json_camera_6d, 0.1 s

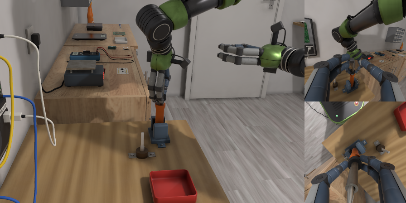R 25 -18 909, -3 92 40, -39 36 -85, 26, tips 0 -24 146, 12 19 147, -12 18 147. L 193 -136 787, -92 -19 34, 39 -35 85, 26, tips 0 22 145, 12 -21 146, -12 -21 146. Camera 491, 4 -92 -40
{"right": {"position": [0.025, -0.018, 0.909], "rotation": [0.922, 0.183, -0.341, -0.386, 0.359, -0.850], "gripper": 0.026, "thumb": [0.000, -0.024, 0.146], "index": [0.012, 0.019, 0.147], "middle": [-0.012, 0.018, 0.147]}, "left": {"position": [0.193, -0.136, 0.787], "rotation": [0.044, -0.916, -0.398, 0.386, -0.352, 0.853], "gripper": 0.026, "thumb": [0.000, 0.022, 0.145], "index": [0.012, -0.021, 0.146], "middle": [-0.012, -0.021, 0.146]}}

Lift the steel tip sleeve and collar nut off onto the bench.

{"right": {"position": [0.025, -0.017, 0.910], "rotation": [0.938, 0.167, -0.304, -0.346, 0.368, -0.863], "gripper": 0.008, "thumb": [0.000, -0.009, 0.141], "index": [0.012, 0.010, 0.143], "middle": [-0.012, 0.009, 0.143]}, "left": {"position": [0.193, -0.136, 0.787], "rotation": [0.044, -0.917, -0.397, 0.386, -0.351, 0.853], "gripper": 0.026, "thumb": [0.000, 0.022, 0.145], "index": [0.012, -0.021, 0.146], "middle": [-0.012, -0.021, 0.146]}}
